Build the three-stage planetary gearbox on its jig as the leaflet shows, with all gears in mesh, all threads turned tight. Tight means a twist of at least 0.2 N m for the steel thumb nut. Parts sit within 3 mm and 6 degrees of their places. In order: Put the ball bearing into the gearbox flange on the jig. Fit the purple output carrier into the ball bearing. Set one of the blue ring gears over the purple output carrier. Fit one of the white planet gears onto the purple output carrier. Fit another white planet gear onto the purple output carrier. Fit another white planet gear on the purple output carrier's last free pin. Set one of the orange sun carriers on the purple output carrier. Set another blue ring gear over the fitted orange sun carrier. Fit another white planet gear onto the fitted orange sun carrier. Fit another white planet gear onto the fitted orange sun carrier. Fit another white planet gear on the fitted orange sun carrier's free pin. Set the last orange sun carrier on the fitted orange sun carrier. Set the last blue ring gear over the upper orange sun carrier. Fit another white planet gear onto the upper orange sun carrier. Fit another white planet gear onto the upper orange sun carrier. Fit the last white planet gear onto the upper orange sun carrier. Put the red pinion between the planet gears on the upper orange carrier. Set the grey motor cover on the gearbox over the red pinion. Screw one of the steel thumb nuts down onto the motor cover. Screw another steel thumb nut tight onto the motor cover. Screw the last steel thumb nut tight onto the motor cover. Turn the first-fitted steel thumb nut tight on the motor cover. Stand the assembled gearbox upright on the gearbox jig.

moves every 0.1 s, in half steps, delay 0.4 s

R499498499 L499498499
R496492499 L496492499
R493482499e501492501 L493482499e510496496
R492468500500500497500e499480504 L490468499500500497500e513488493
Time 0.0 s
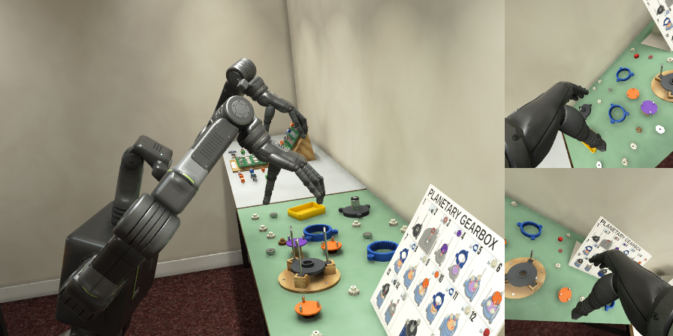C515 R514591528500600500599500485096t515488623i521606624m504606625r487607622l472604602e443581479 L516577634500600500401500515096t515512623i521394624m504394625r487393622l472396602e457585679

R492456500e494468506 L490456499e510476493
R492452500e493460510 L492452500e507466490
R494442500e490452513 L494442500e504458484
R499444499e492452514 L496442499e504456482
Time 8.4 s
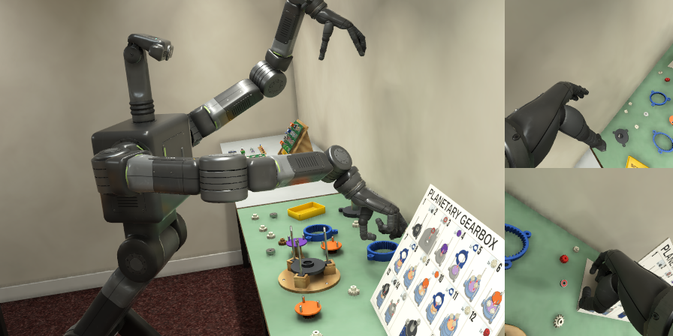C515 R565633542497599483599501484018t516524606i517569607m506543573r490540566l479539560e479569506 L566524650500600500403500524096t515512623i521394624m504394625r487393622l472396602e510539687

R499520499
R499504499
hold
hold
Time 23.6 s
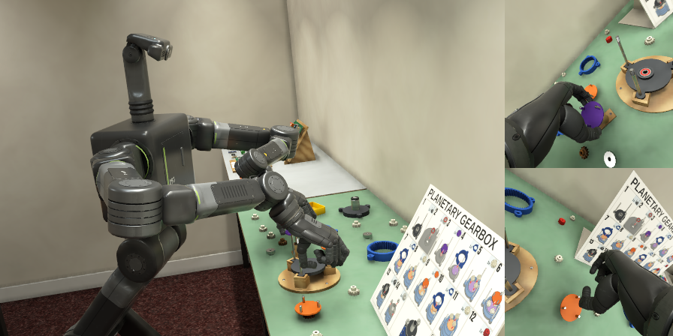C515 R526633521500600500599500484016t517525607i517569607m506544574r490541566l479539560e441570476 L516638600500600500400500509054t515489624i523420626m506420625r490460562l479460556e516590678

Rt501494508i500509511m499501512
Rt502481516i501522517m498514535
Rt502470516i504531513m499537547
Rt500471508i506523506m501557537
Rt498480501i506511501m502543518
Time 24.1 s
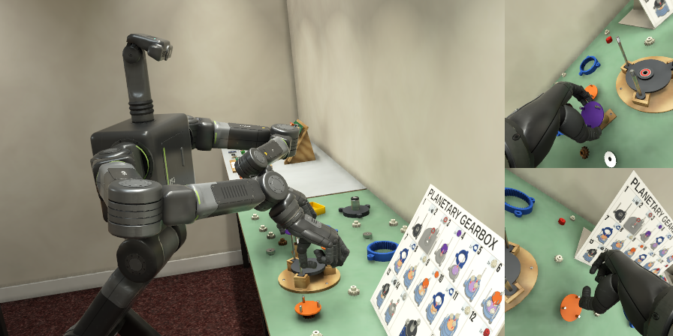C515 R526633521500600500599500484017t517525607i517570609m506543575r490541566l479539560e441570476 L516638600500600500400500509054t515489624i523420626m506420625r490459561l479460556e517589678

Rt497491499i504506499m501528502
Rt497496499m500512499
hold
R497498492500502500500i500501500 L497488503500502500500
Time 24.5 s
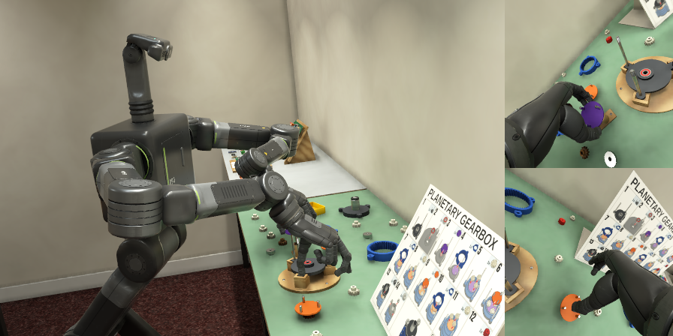C515 R526633521500600500599500484086t518494624i521602625m505587625r490541566l479539560e441570476 L516638600500600500400500509054t515489624i523420626m506420625r490459561l479460556e517589678

R498500473500504500500 L497468503500504500500
R499502446500508500500 L500446489500508500500
R500504419500514500500 L503430462500512500500
R501506395501522499500 L507426429500518500500
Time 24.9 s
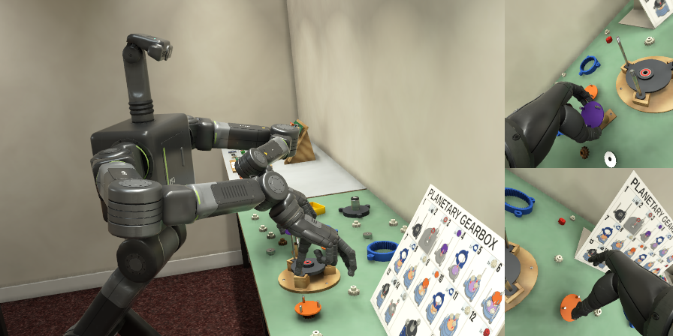C515 R526633521500600500599500484096t515488623i524606624m506605625r490541566l479539560e441570476 L516637600500600500400500510054t515489624i523420626m506420625r490459561l479460556e517589678

R500508378499528499500 L509430401501524499500e517454416
R499508371499532499500 L510446382501528499500e512458406
R499510368500536500500 L512464372501530499500e504470398
R499510368500536500500 L512504389501528499500e497496417
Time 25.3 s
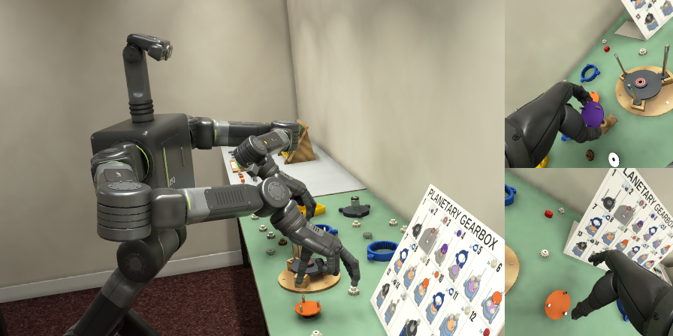C515 R526634508499600500597501477096t515488623i524606624m506606625r490541566l479539560e436571474 L517627595500600500401500516054t515489624i523420626m506420625r490459561l479460556e518585675

R499512371499534499500 L508554419500522500500e493526444
R499516377499532499500 L506584456500516500500e492544473
R500522384497528500500 L501582484e493546490
R499530405497522500500 L500558500e494534500
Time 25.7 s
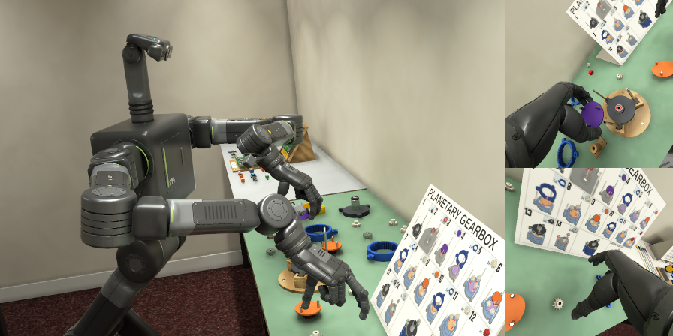C515 R526636481500600501589501455096t515488623i524606624m506606625r490541566l479539560e429572473 L519618571501600502406500535054t515489624i523420626m506420625r490459561l479460556e520577657

R497540436499514499500 L499534504e496520502
R498536468499508499500 L497514503499500499500
R498522487 L497504503
R500508500
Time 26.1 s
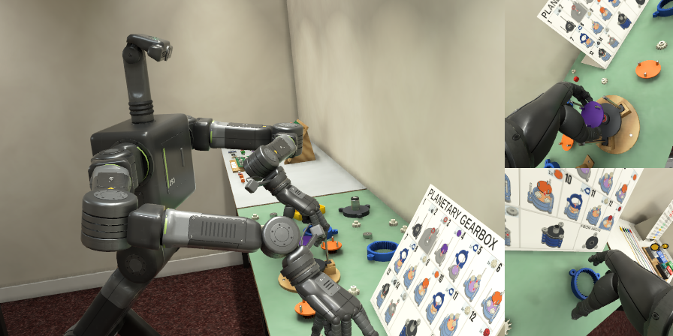C515 R526641456500600500578500438096t515488623i524606624m506606625r490541566l479539560e430573473 L520632562501600503410499544054t515489624i523420626m506420625r490459561l479460556e519583649

R500500503500500500500
hold
hold
hold
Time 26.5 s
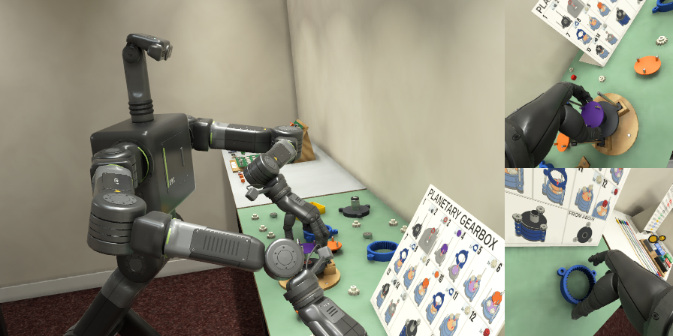C515 R526647449500600500575500433096t515488623i524606624m506606625r490541566l479539560e432575473 L520635562501600503410500544054t515489624i523420626m506420625r490459561l479460556e518586649

hold
R499498504
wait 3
R499496501 L500500503
L501502501
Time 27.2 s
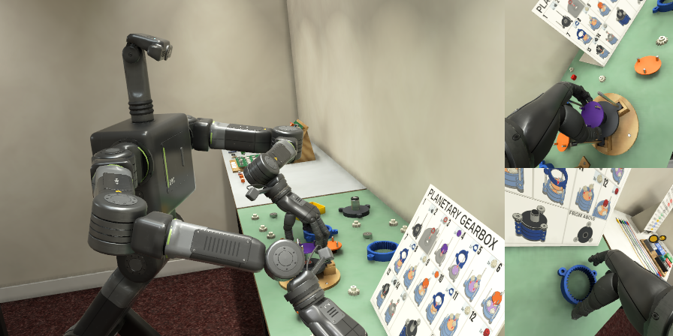C515 R526648449500600500575500433096t515488623i524606624m506606625r490541566l479539560e432575474 L520635563501600503410500544054t515489624i523420626m506420625r490459561l479460556e518586650

L500506503
L499508501
L499510501
L500512503
L500516503
L500522503
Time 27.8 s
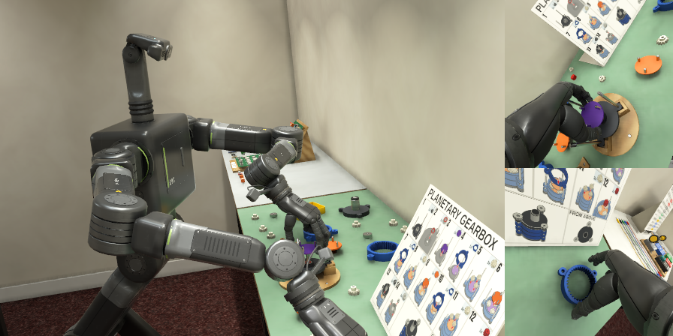C515 R526648449500600500575500434096t515488623i524606624m506606625r490541566l479539560e433575474 L521636563501600503410500544054t515489624i523420626m506420625r490459561l479460556e518586650

L497522503
L497520503
L499512501
L499508501
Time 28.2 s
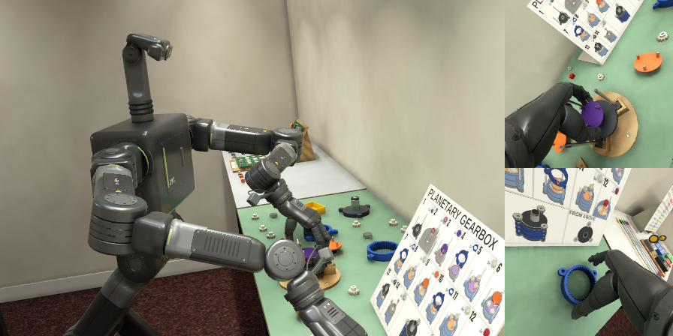C515 R526648449500600500575500434096t515488623i524606624m506606625r490541566l479539560e433575474 L521639563501600503410500544054t515489624i523420626m506420625r490459561l479460556e518588650

hold
hold
hold
hold
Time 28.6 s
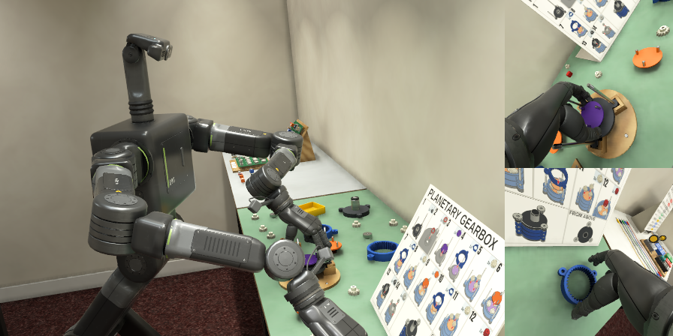C515 R526648449500600500575500434096t515488623i524606624m506606625r490541566l479539560e433575474 L521644563501600503410500544054t515489624i523420626m506420625r490459561l479460556e517591650

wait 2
R500512503t500505501i500492501m500495500 Lt500497500i500501500m500501500
R500524503 L500496503t500501500i500501500m500501500
R500524503t500505501i500493501m500495500 Li500499500m500499500
R499512501t500507500i500495500m500495500 Lt500502500i500498500m500498500
R497504503t500506500i500495500m500495500 Lt500502500i500497500m500497500
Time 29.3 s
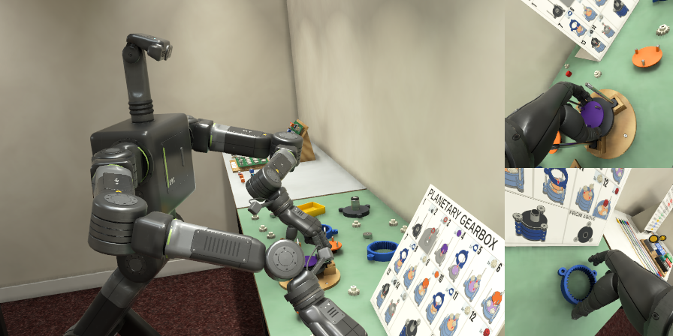C515 R526648449500600500575500434096t515488623i524606624m506606625r490541566l479539560e433575474 L520644563501600503410500544054t515489624i523420626m506420625r490459561l479460556e517591650

Rt500505500i500496500m500495500 L497496503t500503500i500496500m500497500
Rt500500501i500501500m500495500 L497486503t500508500i500491500m500491500r500500502l500500501
Rm500495500 L499472501i500490500m500490500l500500502
Rt500508501i499496500m500499500 L499450501l500501503e507470496
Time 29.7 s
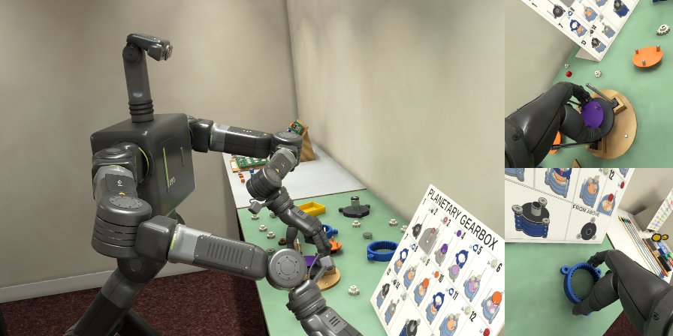C515 R527652449500600500575500434089t515494624i524597626m506600625r490541566l479539560e434577474 L521644563501600503410500544057t515491624i523419626m506419625r490459561l479460556e517591650

Rt500516501i499492501m500497500r500500498l500500498 L500428503r500500502e510456496
R500492503t501523500i499490501m500493500r500500497 L504402504500492500500r500500502e510446493
R500486503i500489501m500491500l501500497 L514388508500484500500l500500501e507442490
R499482501m500490500r500500497l501501497 L541398520500472500500r500500502
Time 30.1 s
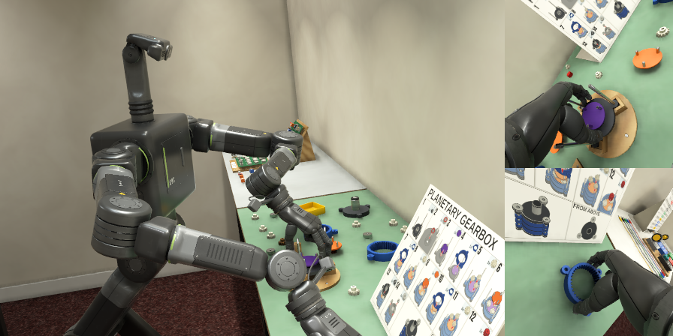C515 R527653450500600500575500434086t515495624i524597625m506595625r490541566l479539560e434577474 L521642563501600503410500544072t515497625i524410626m507411625r490459562l479460557e517590650

R499480501i499488501r500500497 L571430535499464501500
R497484503t500519501l500500498 L593474545499456501500r500501501
Rr500500497l500500498 L600508552499452499500
L596530559499450499500
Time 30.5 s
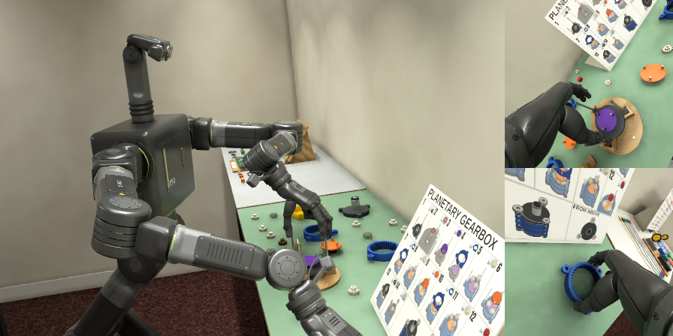C515 R527652450500600500575500434082t515499624i524596625m506596625r490540563l479539558e434577474 L522624563501600502408500539077t515499624i524407626m507407625r490459564l478461559e519580649

Rr500501497l500501498 L589534563499450499500e500512520
R499496501 L578536575499452499500e501512525
L571534585499452499500e499518533
Rr500501498l500501498 L561536595499452499500e498520540
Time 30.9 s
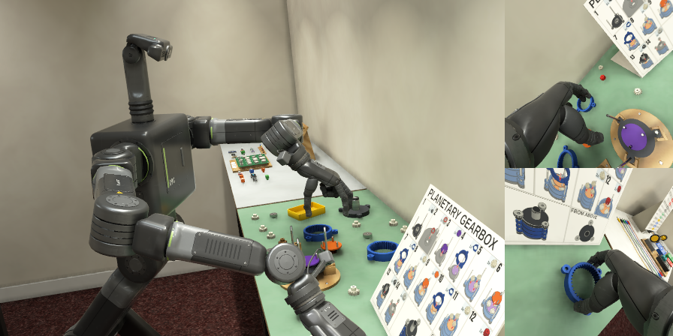C515 R526650450500600500575500434082t515499624i524595625m506595625r490540560l479539555e433576474 L539617571500600502401500511077t515499624i524407626m507407625r490460566l478461559e520576652

L554534599499456499500e498518542
L543532594500464500500e497516544
Rr499502499l500501499 L534526580500474500500e495514540
R499496501 L524518559500482500500e496508530
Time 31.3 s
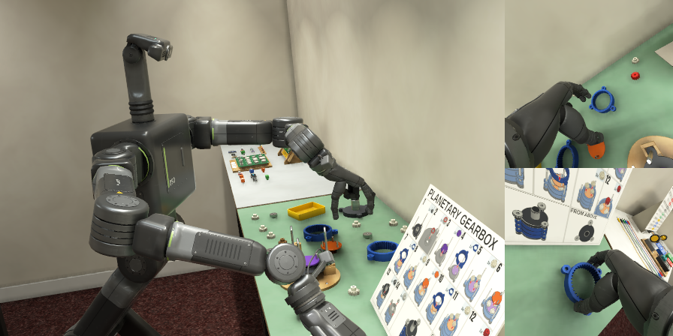C515 R527650449500600500575500433082t515498624i524595625m506595625r490541558l479540553e433576474 L554623583500600501402500481077t515499624i524407626m507407625r490460566l478461559e520580658

L516510541500490500500
L508504521
hold
hold
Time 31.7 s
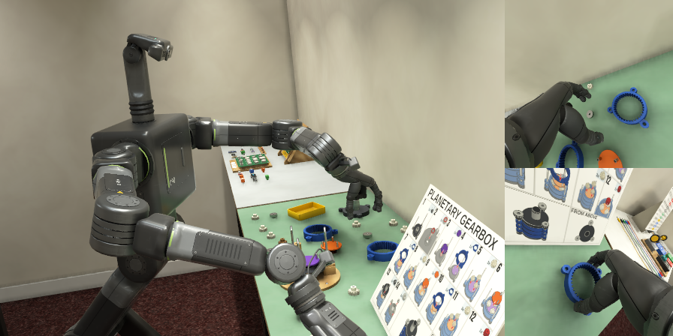C515 R527649450500600500575500434082t515498624i524595625m506595625r490542556l478541551e433576474 L566631603499600500412499452077t515499624i524407626m507407625r490460566l478461559e519583667

hold
Li500499500m500501500
Lt500503500i498496500m499514497
Lt500508500i495491499m498533484
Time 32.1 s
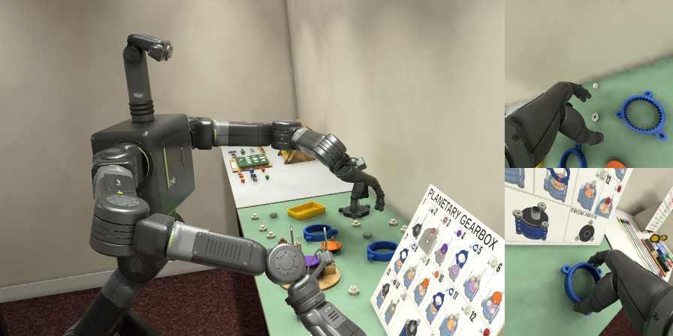C515 R527650449500600500575500434082t515498624i524595625m506595625r490543555l478542551e433576474 L568633608499600500414499448077t515499624i524407626m507407625r490460566l478461559e519584670

Lt500511499i493489498m499544462
Lt500509498i494492498m501534458
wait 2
Lm500501494
Lt500501500m500500495
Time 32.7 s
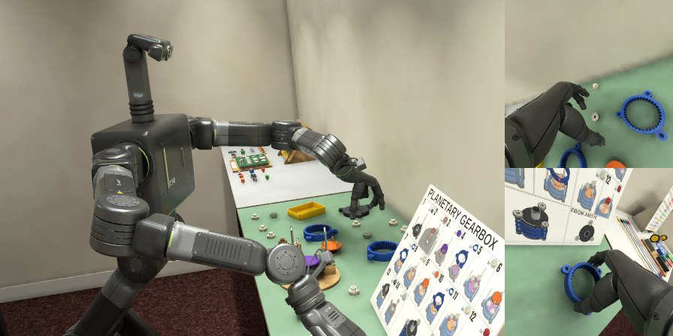C515 R527650450500600500575500434082t515498624i524595625m506595625r490543555l478542551e433576474 L568633608499600500414499448073t515507624i519398625m505441608r490460566l478461559e519584670

hold
R499494507 L502500504499498499500t500490502i499509502
R498488523500496500500 L514502511497492497500t500484502i499514502
R495480543499490499500 L533504521497486494500t500484501i500516501
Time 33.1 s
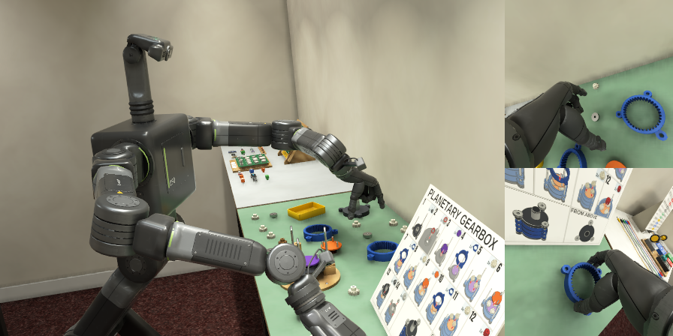C515 R527650450500600500575500434082t515498624i524595625m506595625r490543555l478542551e433576474 L568633608499600500414499448071t515512623i516395624m506457578r490460566l478461559e519584670

R494470569499484499500e483482495 L553506529496474493500t500488500i500511500
R493462591500478500500 L564508534493464490500t500490500i500510500
R491454611501470501500 L573512540491454486500t500487500i500512500
R491452619500462500500 L577518541491448483500t500487500i500511500
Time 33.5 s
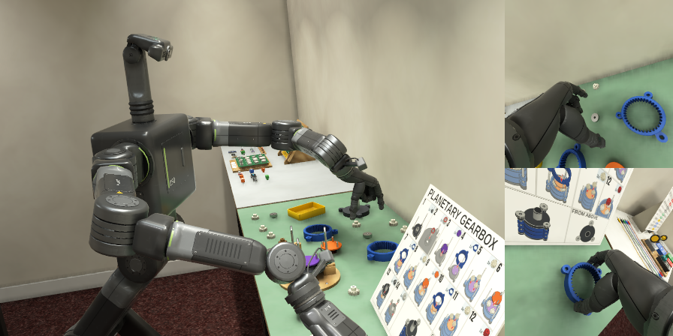C515 R527649451500600500575500434082t515498624i524595625m506595625r490543555l478542551e432576474 L569633608500600499415500447059t515504624i515403626m506457575r490460566l478461559e519584670

R490448620500458500500 L574526538493448482500t500490500i500511500
R490450620500454500500 L566532533494454483500t500493500i500505500
R491450622501452501500 L546542525497466486500t500498500i500504500
R490450623501450501500 L526544516498478490500t500502500
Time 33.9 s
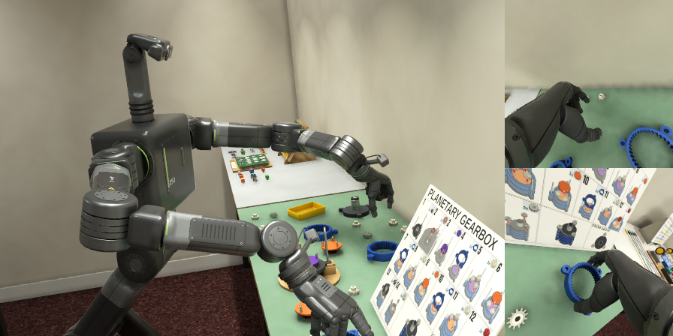C515 R526642468500600500584500446082t515498624i524595625m506595625r490543555l478542551e428573472 L582635615507600496430502428037t515489625i515418626m506457575r490460566l478461559e519585666

R490450620500450500500e514480503 L509532508500488494500t501496499i501508499m500500499
R490450620500450500500 L502514504t500499500i500501500
R490450620500450500500 L499504501t500494499i500506499
R491452622501450501500 Lt500501500i500497500m500500501
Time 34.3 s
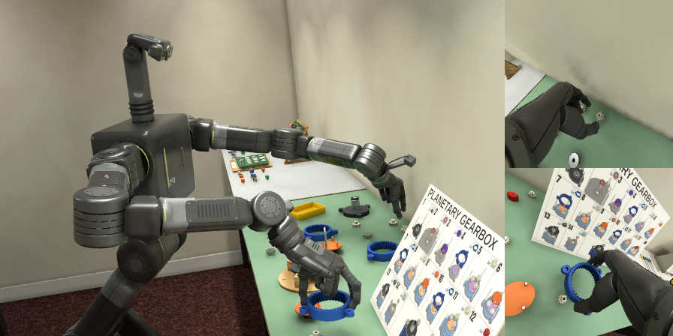C515 R524633492501600500597499475082t515498624i524595625m506595625r490543555l478542551e426571472 L596642621519598495456504410021t515478625i515427626m506457575r490460566l478461559e518588655

R493452620501452501500t502519501 Lt500501500i500498500
R491452622500452500500
R488454625501454499500e560476524
R488462625501460499500e567478531
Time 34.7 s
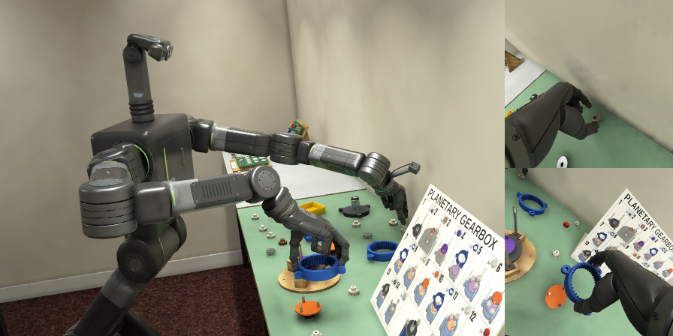C515 R523623516501600499600499509082t515498624i524595625m506595625r490543555l478542551e431567473 L598647622521598496461505408018t515477624i515431625m506457574r490460566l478461559e518590651

R490480623500466500500e573480537
R491502611500470500500
R494526575501480501500
R495542540503488500500t500519501m501491500
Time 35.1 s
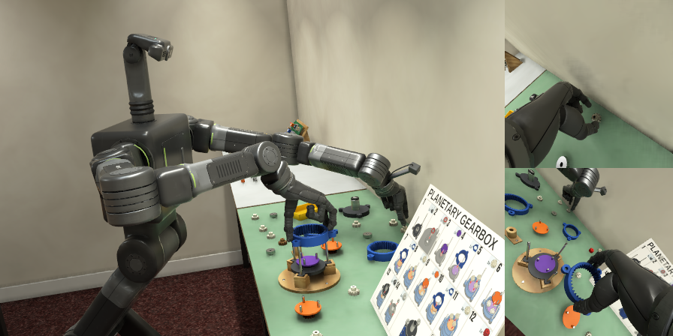C515 R521614540501600500591499542082t516498624i524595625m506595625r490543555l478542551e441563476 L598647621521598497461505408019t515477624i516429625m506457575r490460566l478461559e517590651

R497534514501494499500
R497518503
hold
hold
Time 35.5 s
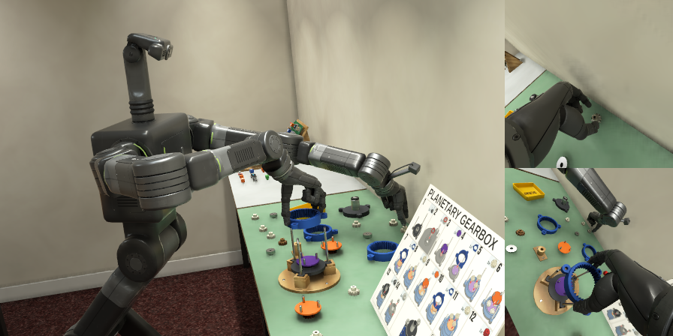C515 R520614561500600500580500560082t516498624i524595625m506595625r490543555l478542551e454562483 L598647622521598496461505408019t515477624i516429625m506457575r490460566l478461559e517590651

R499498501
hold
hold
hold
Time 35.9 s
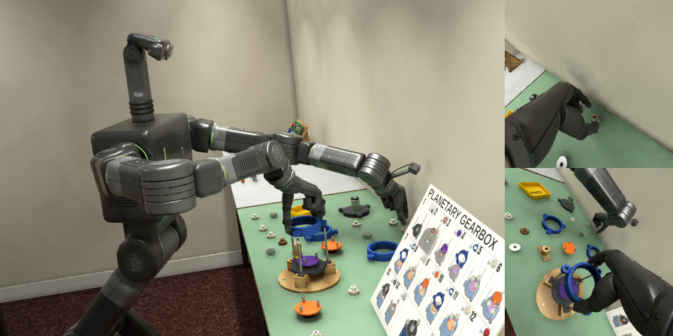C515 R520619563501600500578499562082t516498624i524595625m506595625r490543555l478542551e455564484 L598647621521598497461505408019t515477624i516429625m506457575r490460566l478461559e517590651

hold
R497498500
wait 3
Rt499519501m500491500
hold
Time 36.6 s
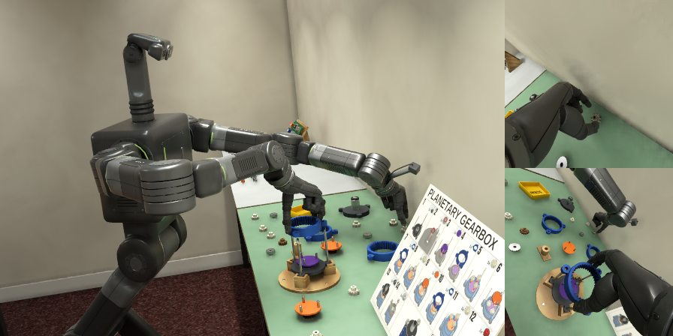C515 R520619563501600500579499562082t516498624i524595625m506595625r490543555l478542551e455564483 L598647621521598497461505408019t515477624i516429625m506457575r490460566l478461559e517590651

hold
R500498500
R501500501
R501504501
R499508501
R499512501
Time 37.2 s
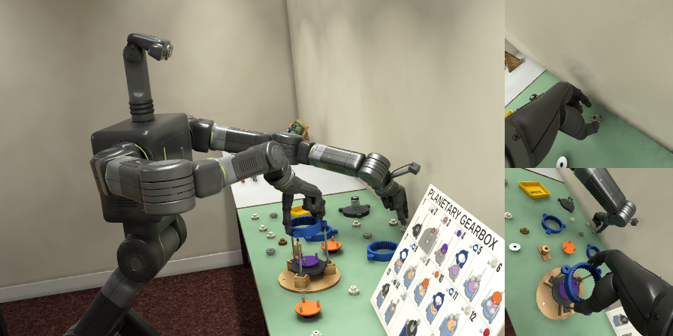C515 R520619563501600500579499562082t514498624i524595625m506595625r490543555l478542551e455564483 L598647621521598497461505408019t515477624i516429625m506457575r490460566l478461559e517590651

R499514501
R499524501
R499534501t501519501
R499548501499498499500
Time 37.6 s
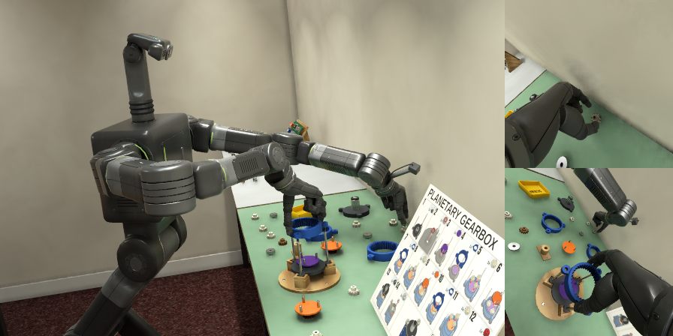C515 R520621563501600500579499562082t514498624i524595625m506595625r490543555l478542551e455565483 L598647621521598497461505408019t515477624i516429625m506457575r490460566l478461559e517590651

R497558500
R499562501
R499558501500500500500
R497544503
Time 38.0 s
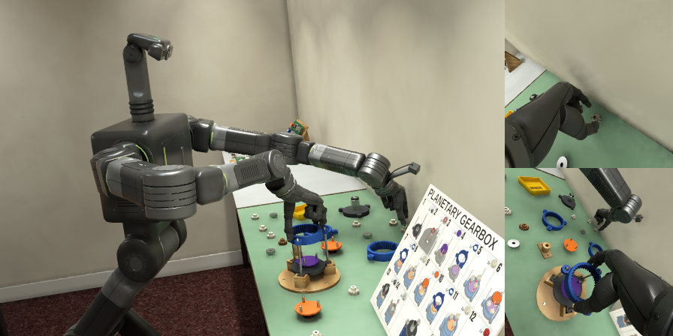C515 R520626563501600500579499562082t515498624i524595625m506595625r490543555l478542551e456568484 L598647622521598496461505408019t515477624i516429625m506457575r490460566l478461559e517590651

R497530500
R499516501e503502500
R499508501
R499502501
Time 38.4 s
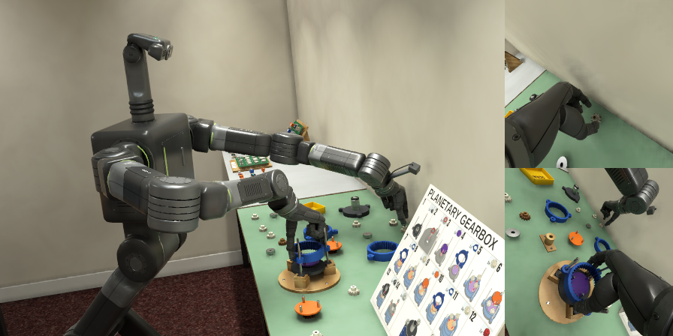C515 R520638563501600500578499562082t515498624i524595625m506595625r490543555l478542551e457574484 L598647621521598496461505408019t515477624i516429625m506457575r490460566l478461559e517590651

hold
hold
hold
hold
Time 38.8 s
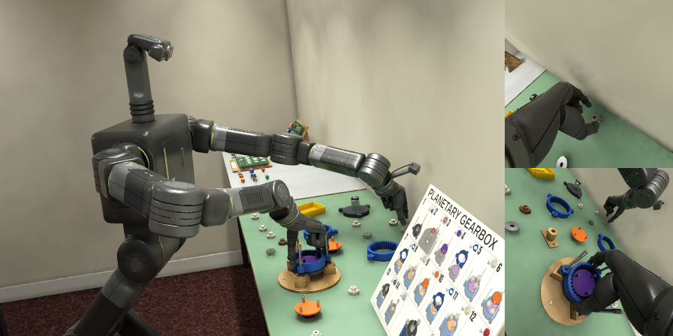C515 R520643563501600500578499562082t515498624i524595625m506595625r490543555l478542551e457576485 L598647621521598497461505408019t515477624i516429625m506457575r490460566l478461559e518591651

L499498501
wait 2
R499496501t500510501i500494501m500496500 L497510503t500495500i499504500
Rt499500500i500499500m500499500 L496524504
R499496501t500499500i500501500m500501500 L496528504i500505500
Rt500499500i500502500m500502500 L497520503t500496500i500505500
Rt500499500i500502500m500502500 L497512500t500497500i500505500
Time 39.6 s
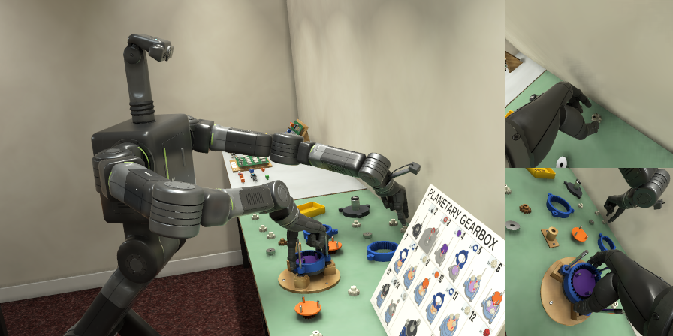C515 R520643563501600500578499562082t515498624i524595625m506595625r490543555l478542551e457576485 L598647621521598497461505408019t515477624i516429625m506457575r490460566l478461559e518591651

R499494501t500498500i500503500m500503500 L497506500t500496500i500505500
R497486503t500493499i499505500m500508500r500498504l501498503 Lt500496500i501505500
R497472503t500492499i499505500m500508500r500499503l500499503 Li501505500
R499448501i499505499m500506500r500498507l501498506 Lt500501500i501506500
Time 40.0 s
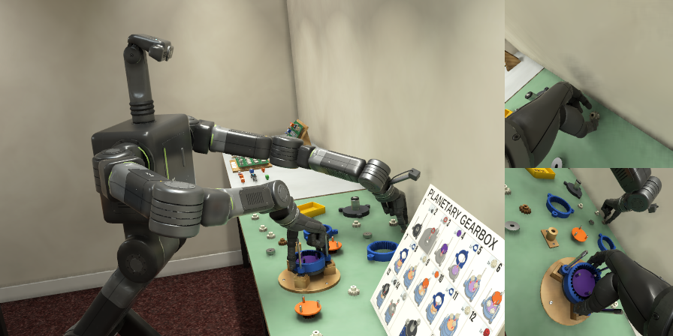C515 R520643563501600500578499562086t515496624i524597625m506597625r490543555l478542551e457576485 L598652622521598497461505408012t515472624i515434625m506457575r490460566l478461559e517593650

R500424497500502500500t500498500i500503499r500499504l500499503 Lt499500500i500502500
R504398487500510500500 Lt500495499i500505498m500500498r500500499l501500499
R511390471500520500500r500500502l500500502 Lt501492498i501506497m500500497r500500497l501500497
R527418437499530501500r500500502
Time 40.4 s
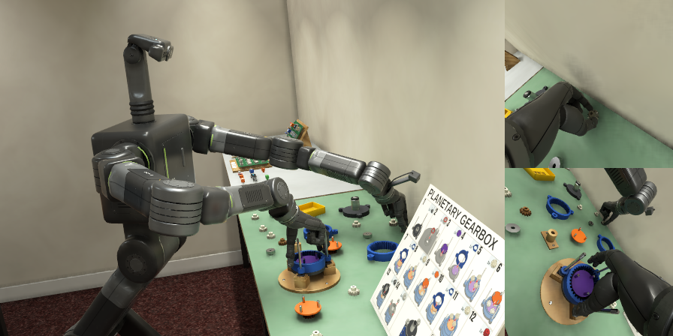C515 R520641563501600500578499562096t515491624i524602625m506602626r490542557l478541552e457575484 L598653622521598497461505408006t515469624i516439626m506457575r490460566l478461559e517593650

R539460404499536501500r500500502e464478482 Lt500493498i501507498m500500497r500500497
R540500386501540501500r500500502l501500502 L499496501t500495499i501506499m500500497r500500497l500500498e501492499
R533524382500542500500 L497490500t500497499i501504499m500500497
R516542379499542501500e457522478 L499486501i500504499m500500497r499499498l500499498
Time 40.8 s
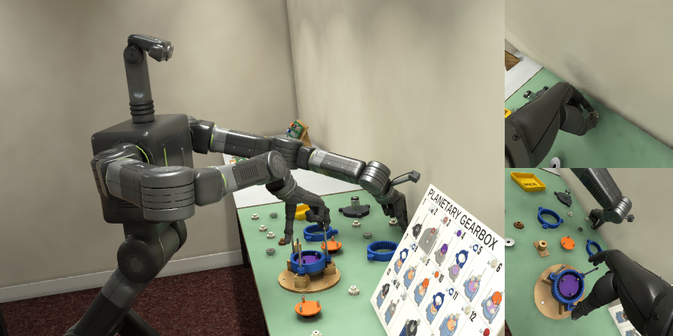C515 R521622560501600500582499557096t515487623i524605624m506606625r490541562l478540556e454566483 L598652622521598496461505408003t515468624i516443625m506457573r490460565l479461558e517593650

R503534378499542499500r500499501e449510478 L499478501
R483536379500542500500 L497484503i500503499l500499500
R468536383500538500500
R464534399500530500500
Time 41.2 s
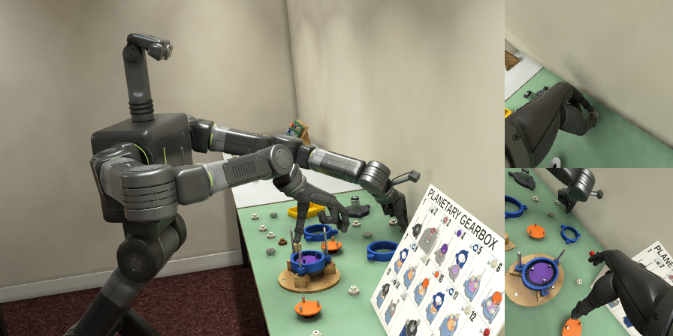C515 R529620538500600500595500533096t515488623i524606624m506606625r490541565l479540559e446566478 L597652622521598497461505408002t515467624i516443625m506456570r491460561l479461555e517593650

R467526416499522499500
R476518438497514500500
R485510461499508501500
R493504482500504500500
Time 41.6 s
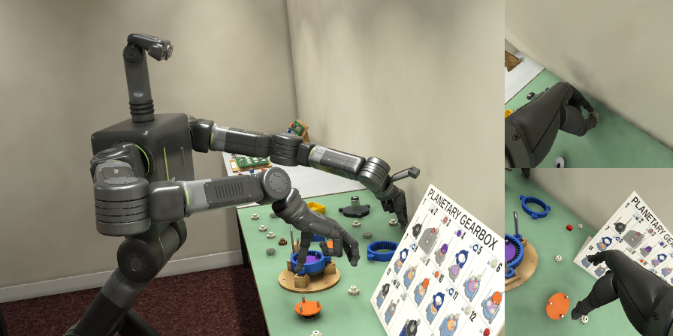C515 R526628513500600501600500504096t515488623i524606624m506606625r490540566l479540559e434568474 L597650622521598497461505408003t515468624i516443625m506456568r490459560l478460555e517591651

R496500496
L499498501
hold
hold
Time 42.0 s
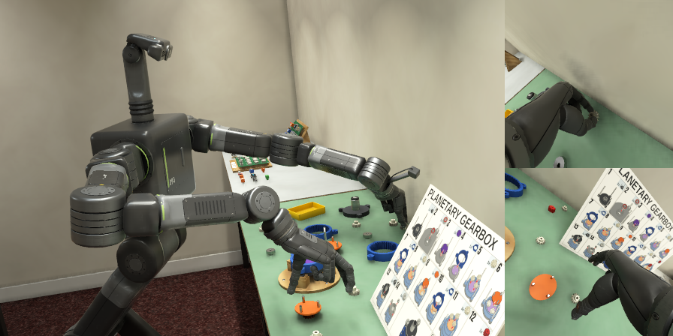C515 R521632499500600500600500493096t515488623i524606624m506606625r490540566l479540559e425570472 L597650622521598497461505408003t515467624i516443625m506456568r490459560l478460555e517591651

hold
hold
R499496504
hold
R500496503
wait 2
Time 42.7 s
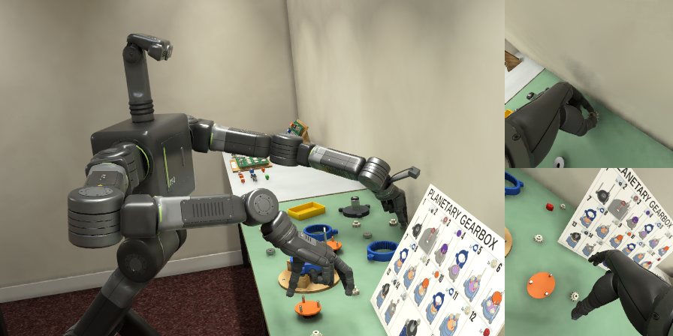C515 R521633499500600500600500492096t515488623i524606624m506606625r490540566l479540559e424571472 L598650622521598497461505408003t515467624i516443625m506456568r490459560l478460555e517591650

hold
Rm500499500
Ri497500500m499485500
Ri494500500m498456487
Ri493500500m499443463
Ri494500500m501458454
Rm501481467
